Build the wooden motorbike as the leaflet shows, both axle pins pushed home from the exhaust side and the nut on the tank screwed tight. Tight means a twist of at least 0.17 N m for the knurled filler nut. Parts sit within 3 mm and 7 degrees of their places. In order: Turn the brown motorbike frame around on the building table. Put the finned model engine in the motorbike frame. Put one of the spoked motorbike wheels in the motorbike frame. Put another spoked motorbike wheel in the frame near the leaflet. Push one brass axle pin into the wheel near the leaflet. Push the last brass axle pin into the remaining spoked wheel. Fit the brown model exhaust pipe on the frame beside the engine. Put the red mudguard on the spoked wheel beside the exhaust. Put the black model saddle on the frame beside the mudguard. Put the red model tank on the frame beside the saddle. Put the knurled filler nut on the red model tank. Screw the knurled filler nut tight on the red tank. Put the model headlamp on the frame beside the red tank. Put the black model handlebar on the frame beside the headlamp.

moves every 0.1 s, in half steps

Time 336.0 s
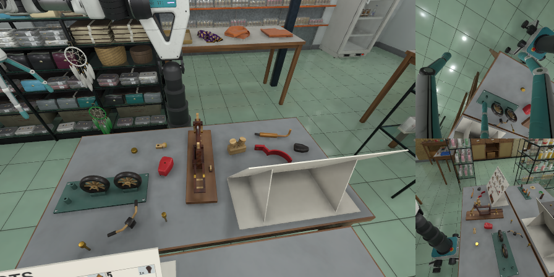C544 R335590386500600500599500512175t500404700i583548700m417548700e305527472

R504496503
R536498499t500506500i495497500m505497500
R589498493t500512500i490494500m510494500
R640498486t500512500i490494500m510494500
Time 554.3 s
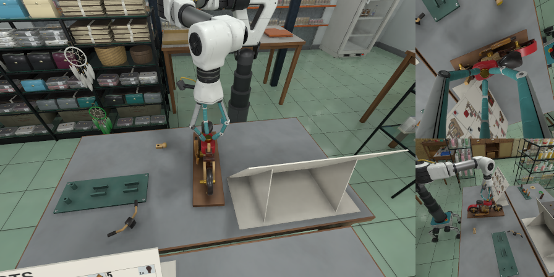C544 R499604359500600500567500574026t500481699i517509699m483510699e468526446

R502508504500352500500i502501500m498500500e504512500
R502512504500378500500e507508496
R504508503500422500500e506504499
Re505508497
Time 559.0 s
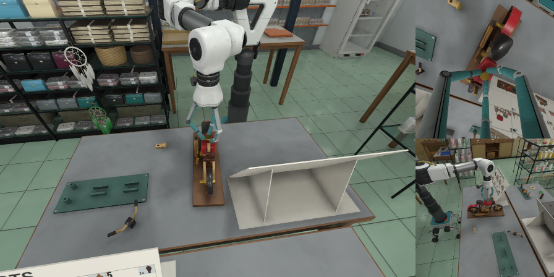C544 R499607359500600500600500505017t500485698i514502698m487510698e468527446

R504496500t501510497i483498495m514486494
R504494500t500503499i493501498m504493498
Rt500499500i500501500m499500500
R504494503t500499500i500502500m498500500
Rt500499500i500503500m497500500
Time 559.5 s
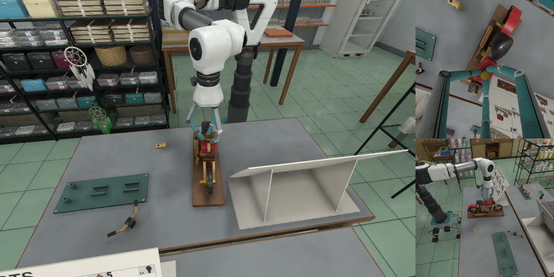C544 R499607359500600500600500504021t500483698i517501698m487512699e468527446

Rt500498500i500503500m497501500
Rt500498500i501503500
hold
hold
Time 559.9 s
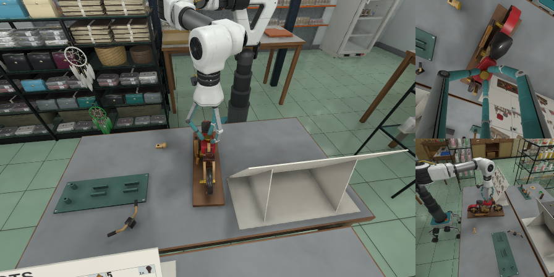C544 R499607359500600500600500504026t500481698i518505699m484513699e468527446

Rt500501500
R502486504t500495500i505505500m495502500
R500464504500502500500t500488501i510510501m489504501
R495448503500520500500t500482501i514512501m485506501e501478502
R482442505500550500500t500486501i511509501m487505501e496470505
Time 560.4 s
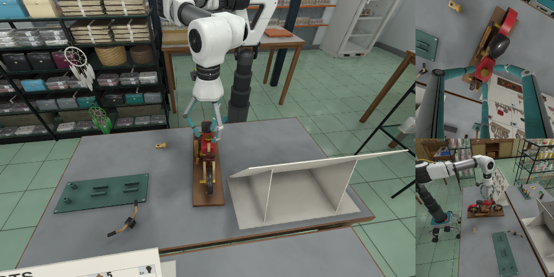C544 R499602359500600500600500499055t500466699i530516700m471518700e467525446

R466450509500580500500i506505500
R451460515500602500500t500497500i502503500
R438472524500614500500
R430480531500618500500e452494528
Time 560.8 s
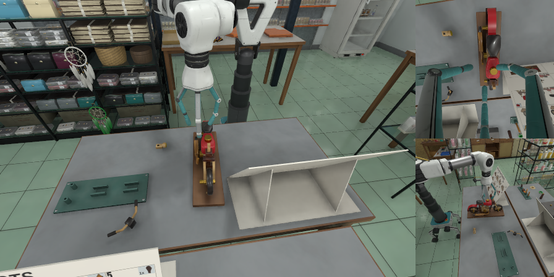C544 R490595361500600499584500445065t500461699i534520700m466519700e463521449

R422488537500620500500e444492535
R417496545500620500500
R415502548500620500500
R412514552500620500500
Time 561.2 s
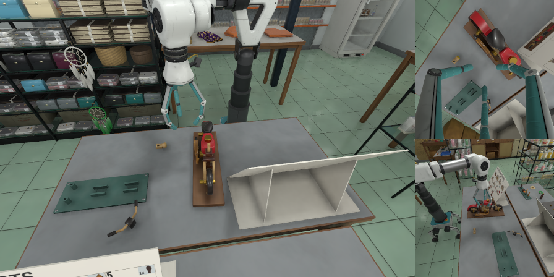C544 R478595367500600499538500407065t500460699i534520700m466519700e452520456

R411524555500620500500
R413536558500620500500e437516557
R416546559500620500500e442516556
R420558559500620500500e445518555
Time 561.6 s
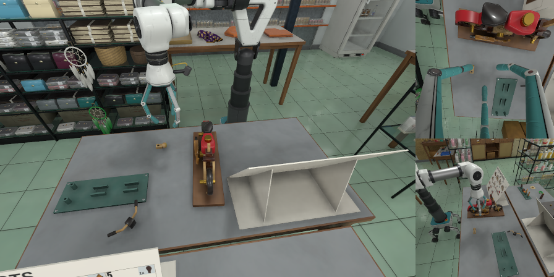C544 R462602377500600499462499407065t500460699i534520700m466519700e441523466

R427570558499620498500e453526548
R435584556501620497500e458530548
R444598553502620499500e466534543
R455612547500618500500e476538531
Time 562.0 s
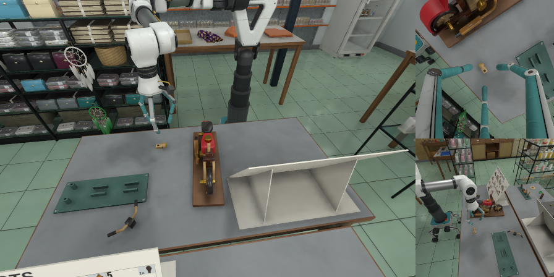C544 R451616385500600500412500453065t500460699i534520700m466519700e433527474

R468614538500602500500e487536518
R483604527498572501500
R493578517500542500500
R499546510
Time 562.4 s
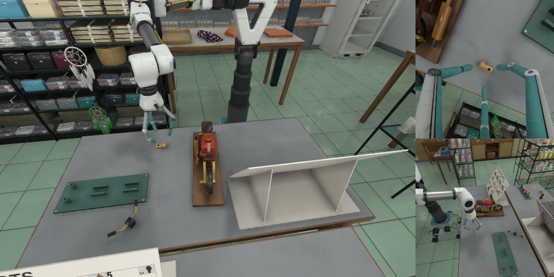C544 R447633389500600500400500491066t500460699i534520700m466519700e431532477

hold
hold
hold
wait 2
R503496501
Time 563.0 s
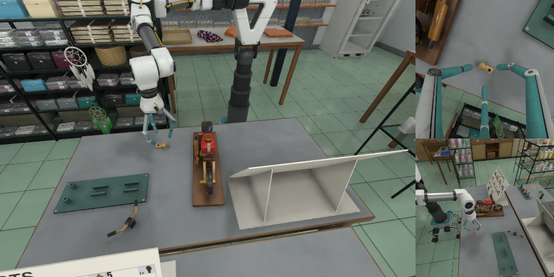C544 R447635389500600500400500493066t500460699i534520700m466519700e432533477

hold
hold
R503496501
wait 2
R503522501498502501500e503522494
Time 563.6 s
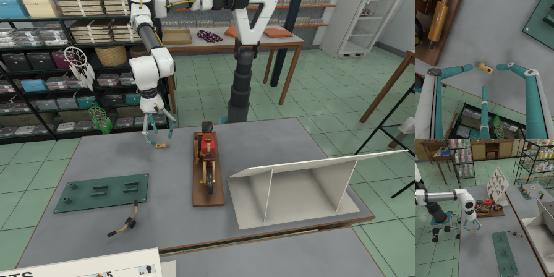C544 R447635389500600500400500493066t500460699i534520700m466519700e432533476

R503548501e508528489
R501564502
R500558500
R502544504
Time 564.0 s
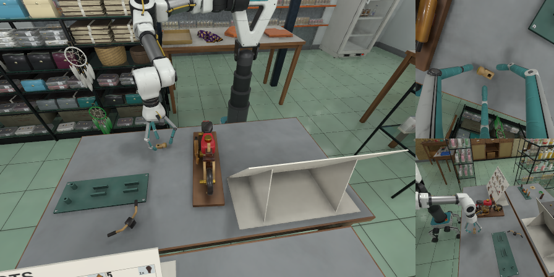C544 R447643389500600500400500494066t500460699i534520700m466519700e433537475

R503534505
R502518504
hold
hold
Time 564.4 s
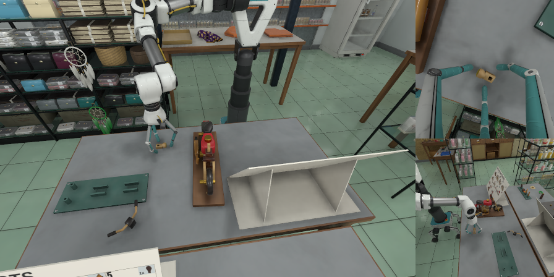C544 R447648389500600500400500494066t500460699i534520700m466519700e434539474

hold
Ri489494500m511494500
Ri489493501m512493501
Ri489493501m512493500
Ri488493500m513493499
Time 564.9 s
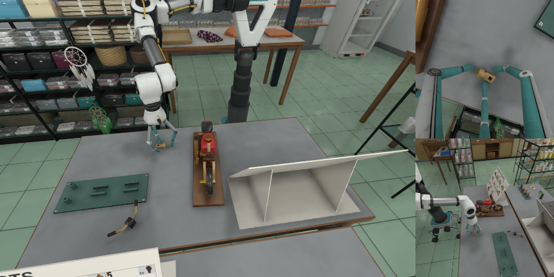C544 R447648389500600500400500493048t500460699i523513700m478513701e434539474

Ri489494499m511494499
hold
Ri493497499m506497499
Ri489496498m509497498
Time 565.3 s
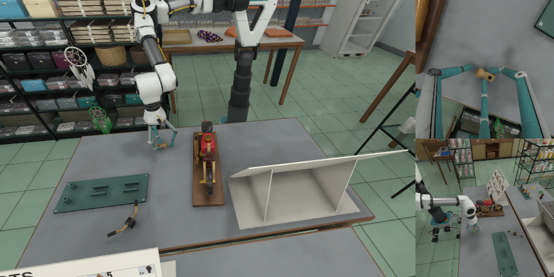C544 R447648389500600500400500493036t500460699i516508700m485507700e434539474

Ri486495496m512496497
Ri483495495m515497496
Ri481495494m519497495
Ri479496493m521498494
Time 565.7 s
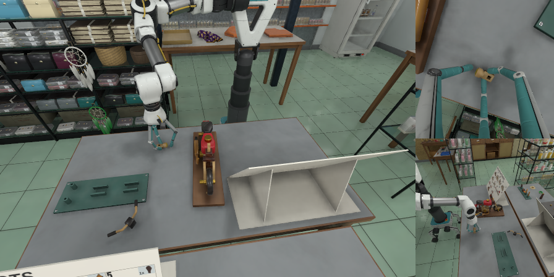C544 R447648389500600500400500493034t500460699i514506700m485506700e434539474

hold
hold
R501476502
R502452504
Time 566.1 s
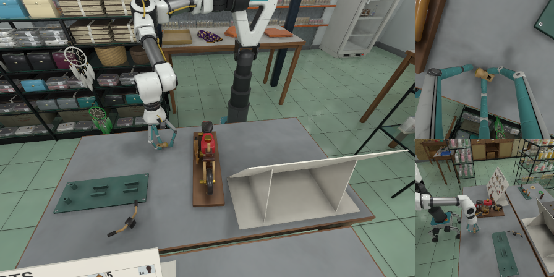C544 R447647389500600500400500493034t500460699i514506700m485506700e434539474

R501418502
R502404504
R504420503
hold
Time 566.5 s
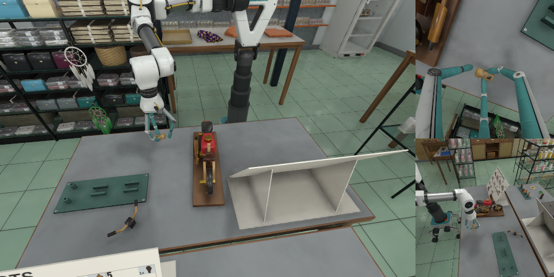C544 R447633389500600499400500493034t500460699i514506700m485506700e431535477

hold
hold
hold
R501496502 B500498501
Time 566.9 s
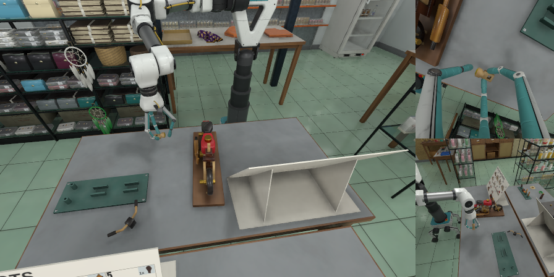C544 R447633389500600500400500493034t500460699i514506700m485506700e431535477

B501493503
B502485507
B504476511
B505467515
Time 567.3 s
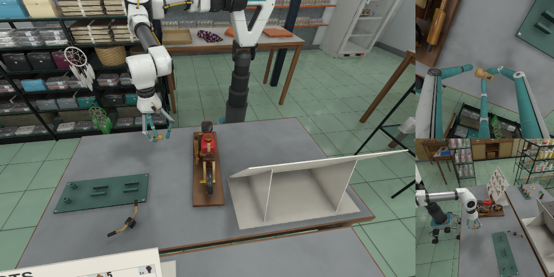C544 R446632386500600499400500492034t500460699i514506700m485506700e427535473

B507459518
B508452521
B509447523
R501498502 B509443525
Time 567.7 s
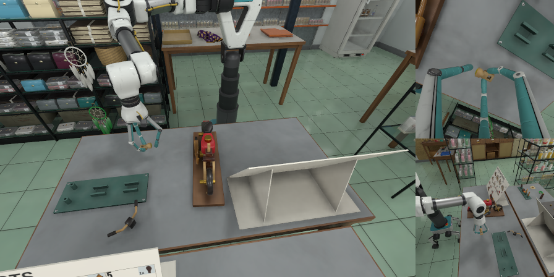C544 R435633371500600500401500485034t500460699i514506700m485506700e414535460

B510440527
B511436529
B512434530
B512433530
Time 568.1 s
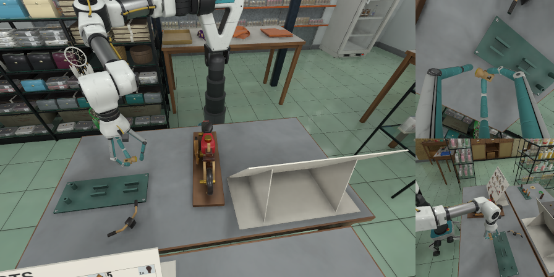C544 R425633352500600500403500477034t500460699i514506700m485506700e397535440

B512434530
B511436529
B510439528
B510442526
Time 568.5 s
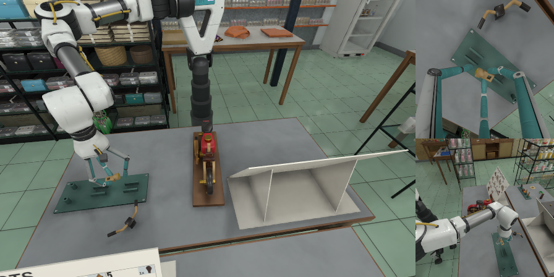C544 R416633333500600500405500469034t500460699i514506700m485506700e381535418

B509447523
B508453521
B506460518
B505467515
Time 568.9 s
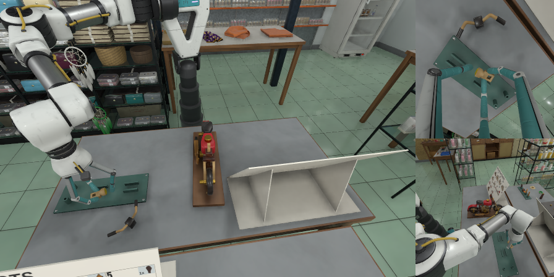C544 R411633319500600500407500464034t500460699i514506700m485506700e370534400

B504475511
B503484507
B501492504
hold
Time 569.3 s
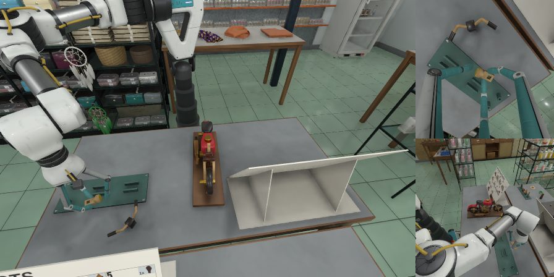C544 R410633315500600500408500462034t500460699i514506700m485506700e366534393

hold
hold
hold
hold
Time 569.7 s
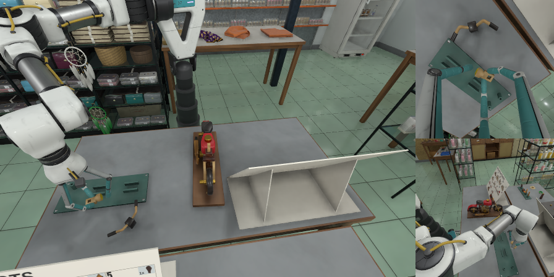C544 R411632315500600500408500462034t500460699i514506700m485506700e366534394

hold
hold
hold
hold
R515464508500464500500
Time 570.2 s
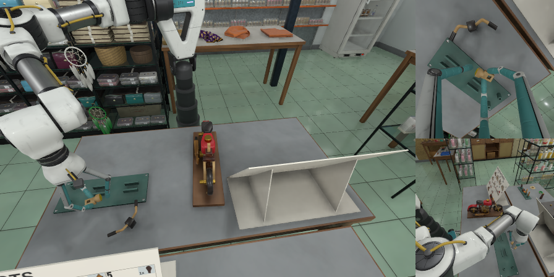C544 R410633315500600500408500462034t500460699i514506700m485506700e366535393

R529432512499426498500
R545406516500396496500
R554404521501386497500
R565412524501386497500e511476492
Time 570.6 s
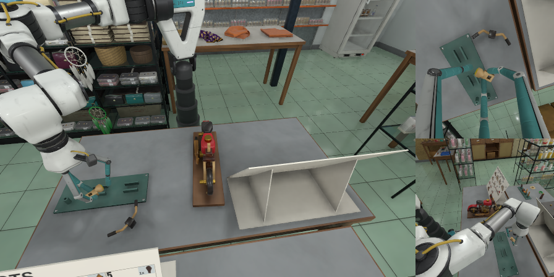C544 R416621317502600500436501423034t500460699i514506700m485506700e365532394

R575420525499384498500e517474489
R581426529499386498500
R589432529499384498500
R595440533499384498500
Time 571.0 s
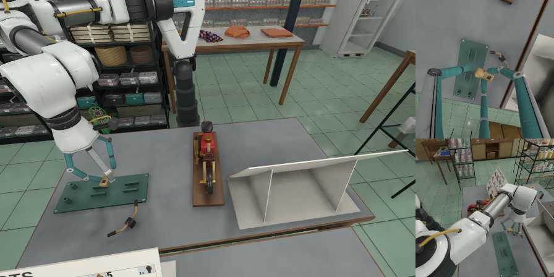C544 R427610320503600500488500401034t500460699i514506700m485506700e368528392

R599446533499384498500
R603450535498386496500e544484472
R606456536498386496500e549482473
R607462538496386497500e553480471
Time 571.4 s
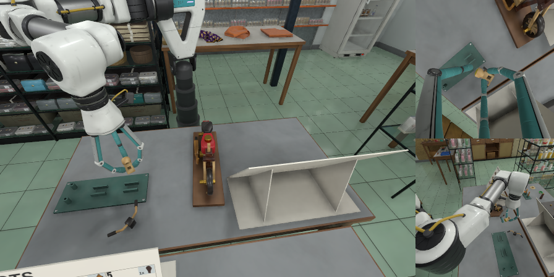C544 R443601325503600501552499414034t500460699i514506700m485506700e375525388

R609466537496384497500
R609470537497384499500
R609474537497384499500
R608478535497386499500
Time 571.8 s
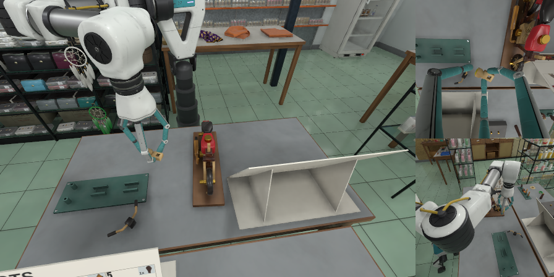C544 R464596331503600502596497473034t500460699i514506700m485506700e386523383

R605482534496386497500e570494474
R600484534496386497500e567494477
R596486535495384498500e568494479
R591490533496384500500
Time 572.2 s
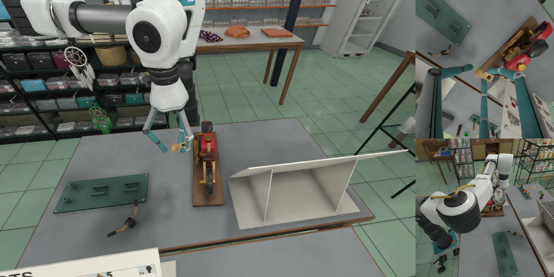C544 R480593337503600502593497537034t500460699i514506700m485506700e397522379

R586492529496384500500
R578494526496386500500e563500486
R571494525496386500500e560500488
R561496524496384502500e553498492
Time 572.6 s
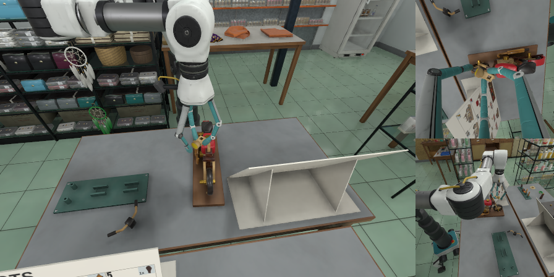C544 R492593340502600501557498582034t500460699i514506700m485506700e408522376

R552500520496390502500e544506492
R536514512498414501500e534510495
R521528509498444501500
R508528507
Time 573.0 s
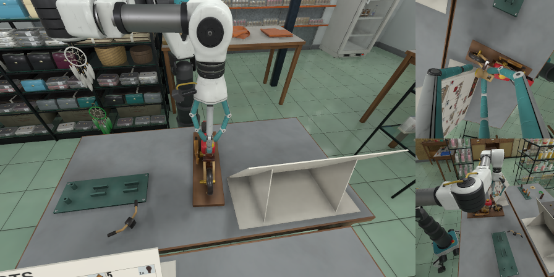C544 R501594343500600500499500600034t500460699i514506700m485506700e415523376

hold
R502502504499496498500
hold
hold
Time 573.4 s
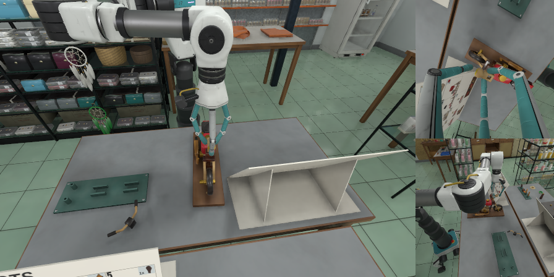C544 R501597343500600500494500600034t500460699i514506700m485506700e414524375

hold
R496502505500506500500
R492506507501508502500
R491508505501508502500
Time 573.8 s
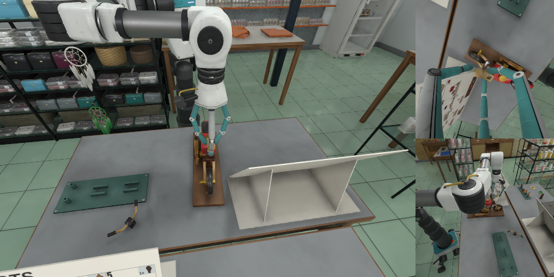C544 R500597343500600500496500600034t500460699i514506700m485506700e414524376

R496506505
R499506503
R502506504
R501506502
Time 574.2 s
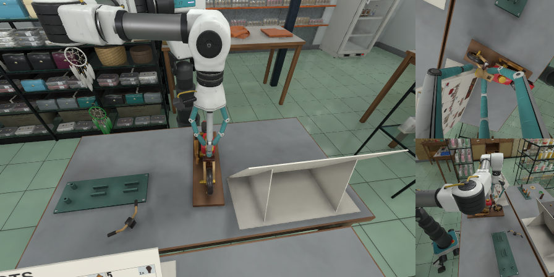C544 R500599343500600500498500600034t500460699i514506700m485506700e414525375

R501506502
hold
hold
hold
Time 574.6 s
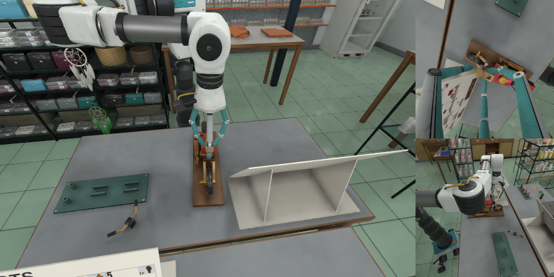C544 R500600343500600500498500600034t500460699i514506700m486506700e414525375

hold
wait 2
R500498504
hold
hold
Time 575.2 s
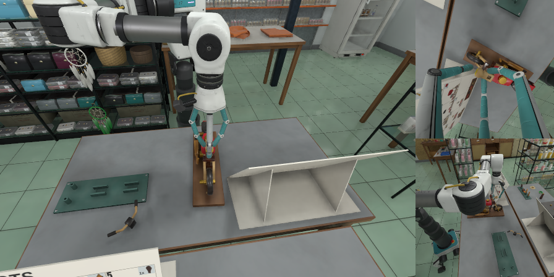C544 R500600343500600500498500600034t500460699i514506700m485506700e414525375

R499498503
hold
hold
R499508503
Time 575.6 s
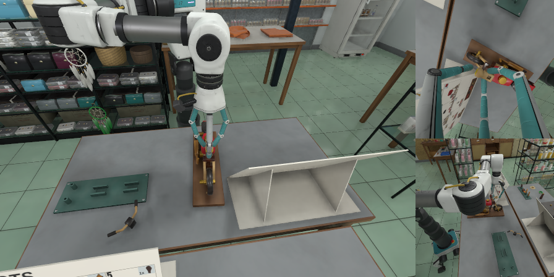C544 R500600343500600500498500600034t500460699i514506700m485506700e414525375

R499520503
R499528503
R501530502
R501524502
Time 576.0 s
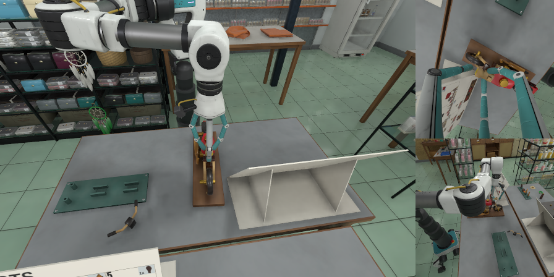C544 R500604343500600501498499600034t500460699i514506700m485506701e413527375

R500520504
hold
hold
hold
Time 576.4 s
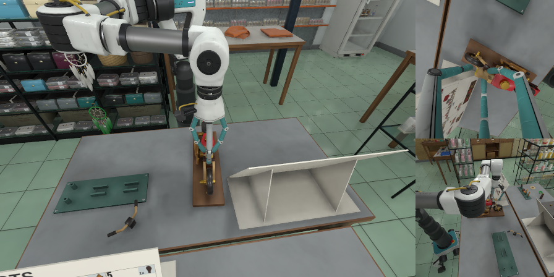C544 R500607344500600500498500600034t500460699i514506700m485506701e413529375

hold
Ri511506500m489507500
Ri509505499m489506500
Ri509505498m490506499
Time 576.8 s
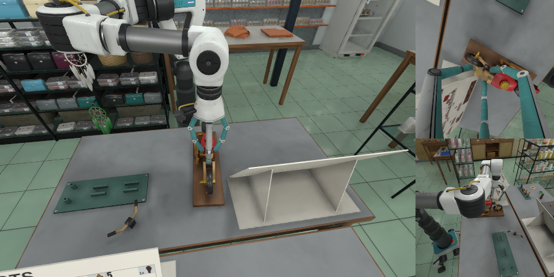C544 R499607343500600500498500600047t500460699i521510700m476511700e413529375

Ri507505500m495503500
Ri503503501m500501500
Ri500502501m502501500
Ri498500500
hold
R501498502
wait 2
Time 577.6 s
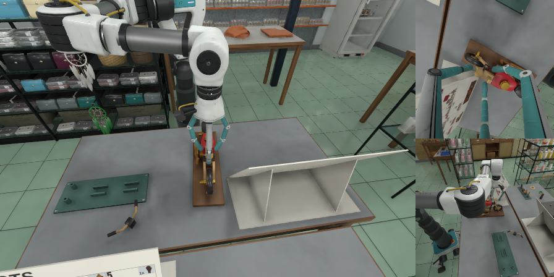C544 R500607343500600500498500600050t500460699i524513700m476514700e413529375

R501476502t500501500i510506500m490506500
R499454503t500495500i515509500m485509500
R491428496t500489500i517510500m483510500e490464503
R475418488500504500500t500486500i515509500m486508500
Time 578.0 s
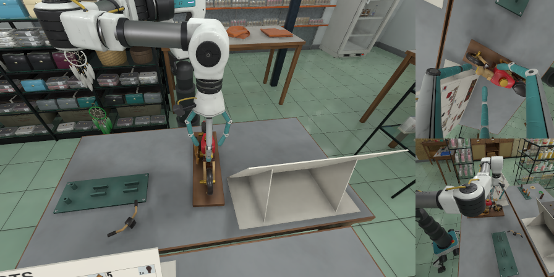C544 R499601343500600500498500600076t500455699i538522700m462522700e413526375

R448410467500510500500
R417410447500516500500
R391424429500522500500
R375446420500526500500e432482517
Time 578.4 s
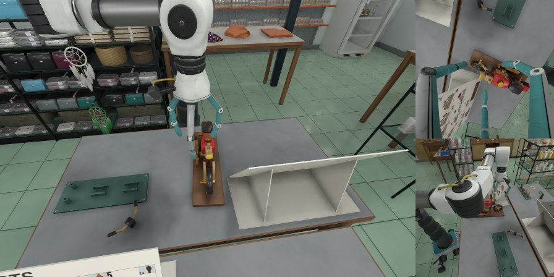C544 R488587335500600500506500600095t500446699i547527700m454527700e405520377

R368474417500530500500
R368500415498532501500
R370528416499530503500
R374550418499530503500e459528508
